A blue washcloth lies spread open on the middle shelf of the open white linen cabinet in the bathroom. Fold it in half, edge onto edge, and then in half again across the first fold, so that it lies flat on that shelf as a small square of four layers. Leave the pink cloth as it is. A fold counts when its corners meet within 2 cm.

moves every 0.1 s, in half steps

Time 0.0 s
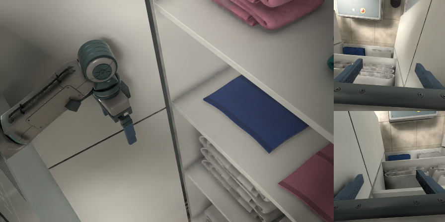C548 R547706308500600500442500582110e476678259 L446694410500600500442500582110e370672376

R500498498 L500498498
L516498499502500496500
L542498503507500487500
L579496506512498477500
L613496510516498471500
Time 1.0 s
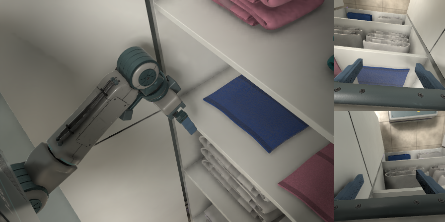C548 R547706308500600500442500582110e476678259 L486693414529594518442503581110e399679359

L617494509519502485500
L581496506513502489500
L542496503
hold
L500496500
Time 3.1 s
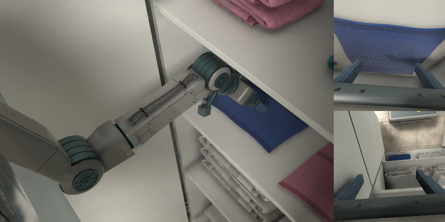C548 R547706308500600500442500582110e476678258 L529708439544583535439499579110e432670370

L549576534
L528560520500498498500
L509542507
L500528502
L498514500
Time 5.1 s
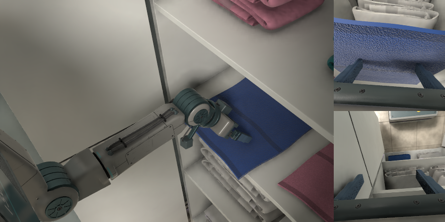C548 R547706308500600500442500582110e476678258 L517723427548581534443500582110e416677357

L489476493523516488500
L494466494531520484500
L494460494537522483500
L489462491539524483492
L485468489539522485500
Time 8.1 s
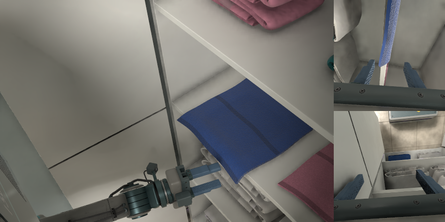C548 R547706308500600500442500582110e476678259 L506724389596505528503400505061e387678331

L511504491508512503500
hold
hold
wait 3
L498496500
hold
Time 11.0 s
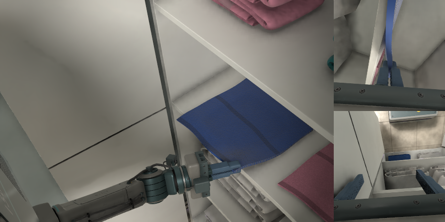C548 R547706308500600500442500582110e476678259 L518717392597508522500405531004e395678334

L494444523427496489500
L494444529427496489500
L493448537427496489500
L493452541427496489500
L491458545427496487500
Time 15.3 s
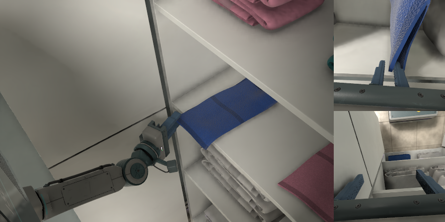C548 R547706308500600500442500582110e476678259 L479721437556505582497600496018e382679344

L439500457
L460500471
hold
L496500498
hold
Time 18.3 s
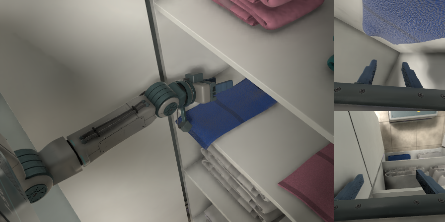C548 R547706308500600500442500582110e476678258 L515706453571541557430534563052e403677368

L547504533503516546500
L544504531501518544505
L542504529499520542500
L540502527497522542500
L538502525493522541500
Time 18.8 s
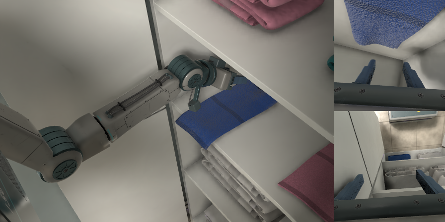C548 R547706308500600500442500582110e476678258 L524707460561563548432511572057e418672379

L536502523491524539503
L529502518490522533500
L521500514492518527500
L513500507495510516500
hold
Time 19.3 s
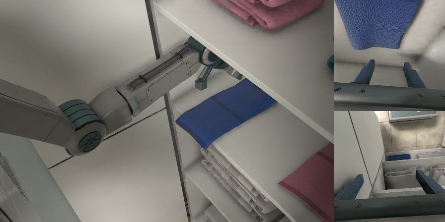C548 R547706308500600500442500582110e476678258 L531708464551578536442500581060e431664388

hold
hold
L498496498
L498496498
L498498500500496500500
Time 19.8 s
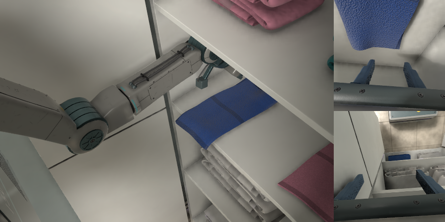C548 R547706308500600500442500582110e476678258 L531708464550579536442500582060e432664388

L500502502498486500500
L502506504498472500497
L502510506498456500500
L503516508500448500500
L505518510502442500500
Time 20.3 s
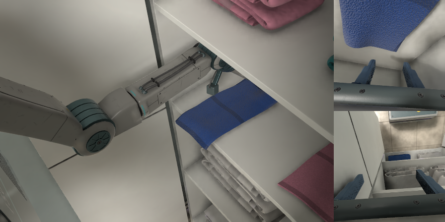C548 R547706308500600500442500582110e476678258 L531711466539579546423501564057e436663386

L505522512506444498494
L505526510508448497500
L505532510508458497500
L505534510504470498500
L505534510
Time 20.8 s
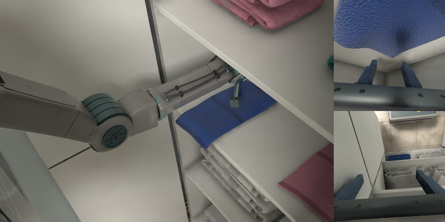C548 R547706308500600500442500582110e476678258 L533718469523577560407500536051e447658384

L501534508
L500524506500500500479
L498514502
L498502500
hold
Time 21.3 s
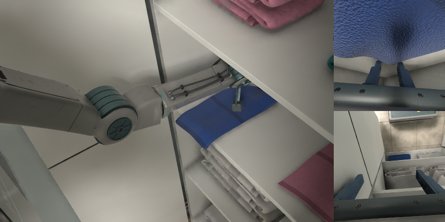C548 R547706308500600500442500582110e476678258 L533722470523577560406500535030e449655387

hold
hold
L498496498500500500490
L498496498500500500490
L498496498500500500492
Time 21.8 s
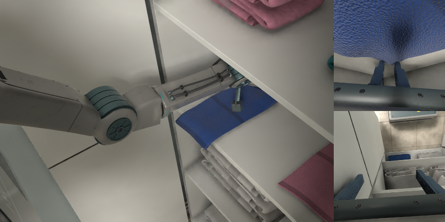C548 R547706308500600500442500582110e476678258 L533722470523577560406500535013e449655386

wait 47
L498496498500500500494
hold
hold
hold
hold
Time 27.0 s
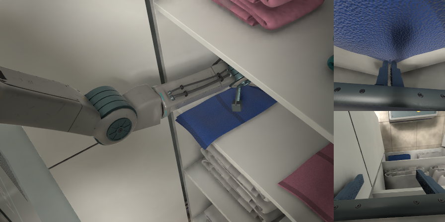C548 R547706308500600500442500582110e476678258 L533722470522577560406500535005e449655386

hold
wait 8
L492476499
L488456499
L483458509
L481478519
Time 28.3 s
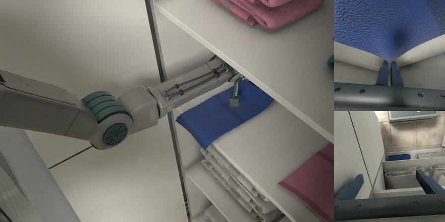C548 R547706308500600500442500582110e476678258 L532717470523577560406500535005e447657385

L488510521
L499530516500500500525
L503530508
hold
hold
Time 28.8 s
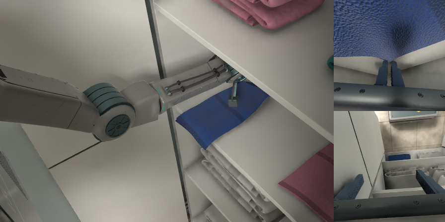C548 R547706308500600500442500582110e476678258 L531722473522577560406500535017e448655389

hold
hold
hold
hold
hold
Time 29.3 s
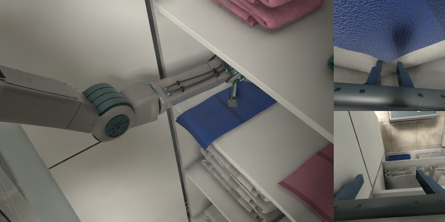C548 R547706308500600500442500582110e476678258 L531722473522577560406500535030e448655389

hold
L498494496500502500500
L498482496500512500500
L498468494498524500507
L495454490496540502500
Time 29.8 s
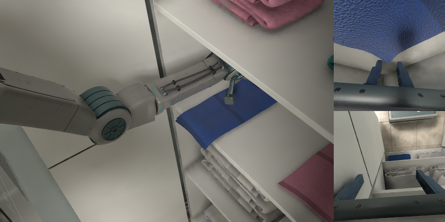C548 R547706308500600500442500582110e476678258 L531719473527577557410500543031e446656388

L495448480494554502522
L496448470496562502500
L497452462498564500508
L499462460500556500500
L499472466502544500500
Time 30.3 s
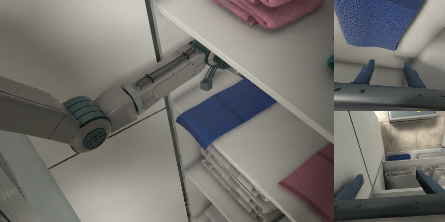C548 R547706308500600500442500582110e476678258 L531709466547579540436500576061e434663388

L500484476500528500500
hold
hold
hold
hold
L496500494503510510504
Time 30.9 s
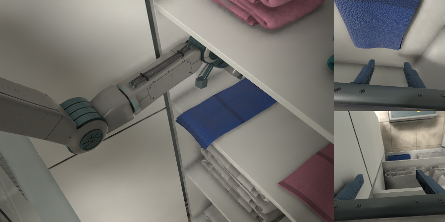C548 R547706308500600500442500582110e476678258 L531708464550579535443500582061e432664389

L495504488506522522511
L492508479509536535500
L490512475509546545520
L486514471508554552500
L484516469506560552509
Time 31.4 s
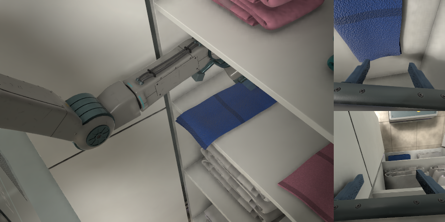C548 R547706308500600500442500582110e476678258 L529711461537588528467484593081e437661389

L481516465500562552500
L479514465498562550511
L479512465494562549500
L475514462490562547510
L473512460486564547500
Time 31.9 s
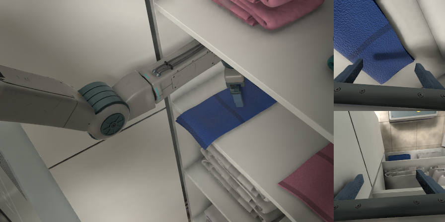C548 R547706308500600500442500582110e476678258 L525715453512598514519483597110e446655391

L469512456485564543500
L458512447491566535500
L451512439496562522500
L454518443499548512500
L465522461499530508500
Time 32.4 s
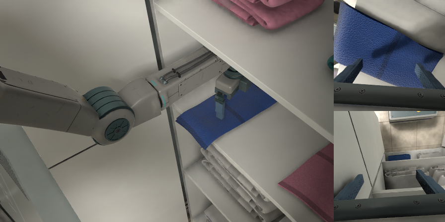C548 R547706308500600500442500582110e476678258 L517718443493600507563499578110e447657386

L480530479498514504500
L491532491498502500500
L500524494498486494500
L504512494495470490500
L505502492491456487500
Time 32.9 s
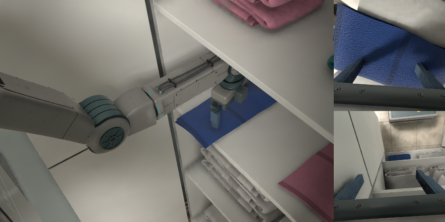C548 R547706308500600500442500582110e476678258 L515723440494600505562500578110e445659384

L503500490489448485500
L503500488491446483500
L503500488493446481500
L503500488495446480500
L501498486495444480500
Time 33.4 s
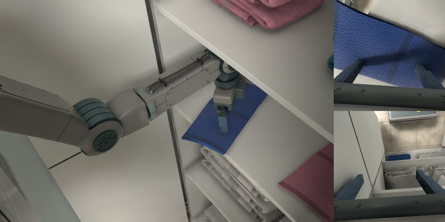C548 R547706308500600500442500582110e476678258 L516723438506600499529499596110e440661384

L501498486496444478500
L499498486496444478500
L495498486500444478500
L493498486500444480500
L491500485502444480500
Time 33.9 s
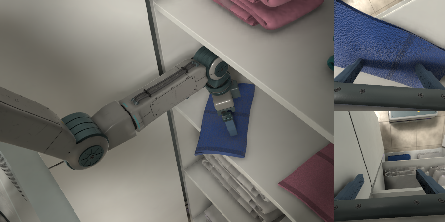C548 R547706308500600500442500582110e476678258 L516723435521598503489499599110e432667380

L489498485504446480500
L485498483506446479500
L483498483509446481500
L481498483509444481500
L481498481511444481500
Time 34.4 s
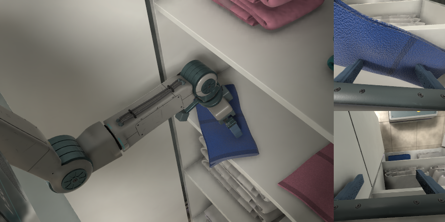C548 R547706308500600500442500582110e476678258 L513723432530594518451499587110e423673370

L479498484511444483500
L479500482513446485500
L479498484513450487500
L481498485513456489500
L485498491509470491500
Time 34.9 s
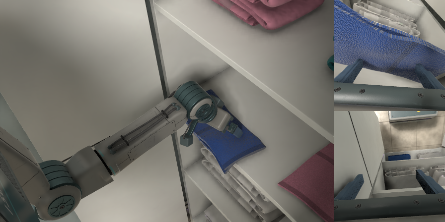C548 R547706308500600500442500582110e476678258 L509722428530588537422500563110e418676357

L492500495504484496500
hold
hold
hold
hold
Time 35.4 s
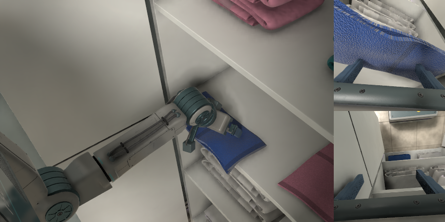C548 R547706308500600500442500582110e476678259 L509722428529587541418500558110e418677354

hold
hold
L498494500504496494500
L498486500505494486500
L496474498508490473500
L496466498509488465500
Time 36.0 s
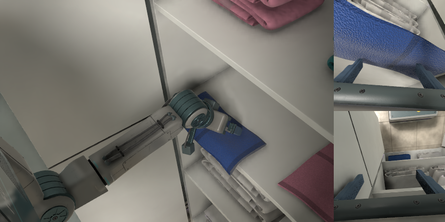C548 R547706308500600500442500582110e476678258 L509720428535582545416506554110e415677352

L494460496509486461500
L494464494509486459495
L491470493507486457500
L487480493505488458488
L479484492503488458500
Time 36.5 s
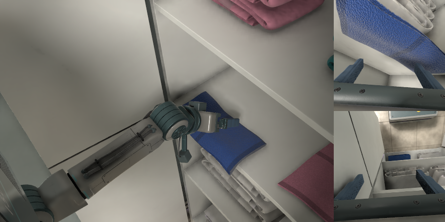C548 R547706308500600500442500582110e476678258 L507714427553566553416529547098e405679346

L471488492501490458483
L463488491501492456500
L455488491501492456491
L449488492499494456500
L443488494497496456491
